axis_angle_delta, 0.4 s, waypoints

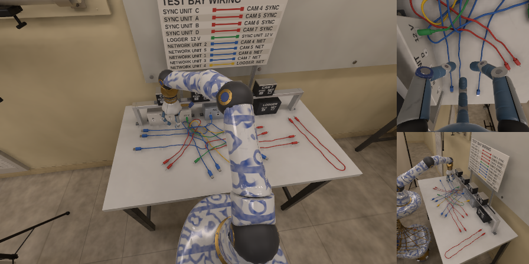R 604 184 914, 1 2 -100, -83 55 0, 32, tips 0 -24 147, 21 12 147, -21 12 147. Base. Head -8 50. Camera 17 140 1524, 64 -9 -77, -14 -99 0

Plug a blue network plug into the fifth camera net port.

position: 0.5 11.4 -1.2; rotation: 0.22 -0.15 0.96 27.0; gripper: 3.3; thumb: 0.0 0.0 0.0; index: 0.0 0.0 0.0; middle: 0.0 0.0 0.0
base: 0.0 0.0 0.0
